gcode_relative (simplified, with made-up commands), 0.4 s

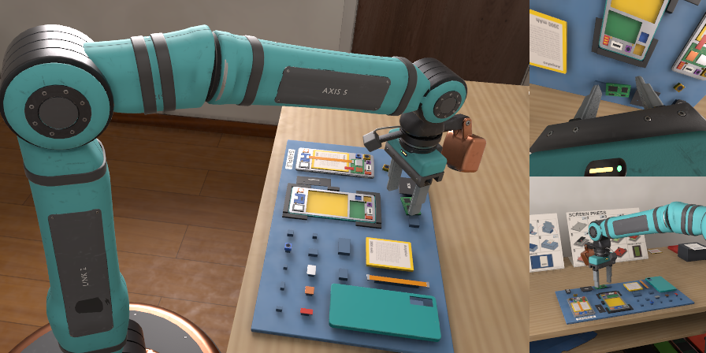R 590 248 46, 0 0 -100, -47 88 0, 61. Camera 400 -477 666, -8 77 -64, 99 11 2

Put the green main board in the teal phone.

G91 G1 X11.9 Y3.0 Z-8.2 A0.1 B0.0 C-11.6 S61.2
